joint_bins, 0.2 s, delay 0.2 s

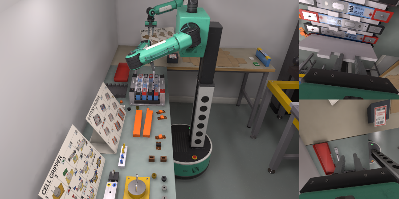R joints 53 103 -61 127 -88 80 116, 358 -507 350, -1 0 -100, -100 0 1, 26. L joints 71 20 -97 119 86 -83 -80, 318 -2 226, -31 -1 -95, 1 -100 0, 35. Torso joints 865. Base. Camera 301 1735 1056, 2 -84 -55, -100 -3 1

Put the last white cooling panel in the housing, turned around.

128 128 128 128 128 128 128 60 126 128 127 127 126 129 127 0 128 128 128 128
